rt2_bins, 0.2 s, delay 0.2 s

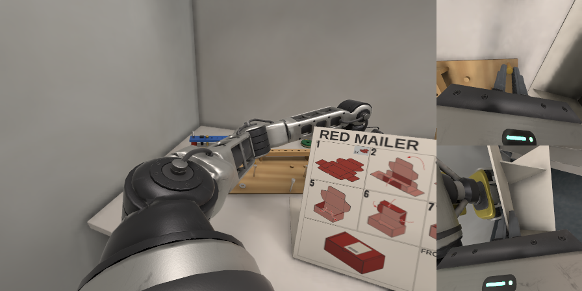R 242 -111 174, -46 35 -81, 87 0 -49, 3. L 563 381 63, 12 -8 -99, -51 -86 1, 13. Base. Head 74 29. Camera 66 87 404, 25 84 -48, 96 -28 0

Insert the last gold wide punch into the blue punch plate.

0 128 128 128 128 128 128 255 128 128 134 128 128 128 255 128 128 128 128 128
